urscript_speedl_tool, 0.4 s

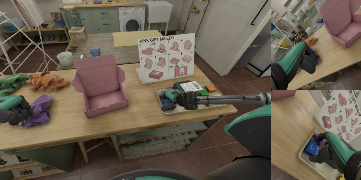R 200 541 396, 13 98 13, -31 -9 95, 60, tips 15 10 125, 24 84 126, 6 84 125, -10 40 66, -21 39 59. L -388 378 219, -2 99 14, 17 14 -98, 0, tips 21 -44 80, 17 -47 124, 6 -44 75, -10 -40 66, -23 -39 60. Base. Head -19 46. Camera 573, 1 73 68, 100 -1 0

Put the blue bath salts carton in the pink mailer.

speedl(in_tool([0.002, -0.001, 0.011, 0.00, 0.00, 0.00]), a=5) # right
rq_move(115) # right
set_thumb([0.000, 0.015, 0.000]) # right
set_index([0.000, -0.013, 0.000]) # right
set_middle([0.000, -0.015, 0.000]) # right
set_ring([0.000, 0.000, 0.000]) # right
set_little([0.000, 0.000, 0.000]) # right
speedl(in_tool([0.000, 0.000, 0.000, 0.00, 0.00, 0.00]), a=5) # left
rq_move(255) # left
set_thumb([0.000, 0.000, 0.000]) # left
set_index([0.000, 0.000, 0.000]) # left
set_middle([0.000, 0.000, 0.000]) # left
set_ring([0.000, 0.000, 0.000]) # left
set_little([0.000, 0.000, 0.000]) # left
set_base([0.000, 0.000, 0.000])
set_head([0.00, 0.00])
